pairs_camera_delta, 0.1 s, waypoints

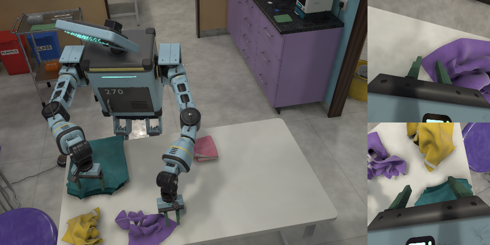R -399 276 1535, 4 79 61, -100 -1 7, 93. L -48 439 1564, 10 94 33, -99 14 -9, 36. Base. Camera 2172, -5 -76 -65

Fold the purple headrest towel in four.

R: position x=-1 y=+0 z=+1 rotation rx=+0.2 ry=+0.0 rz=-0.1 | L: position x=+0 y=+2 z=+2 rotation rx=+0.4 ry=+0.0 rz=+0.0 grip=+10 | base forward=+0 left=+0 turn_left=+0.0
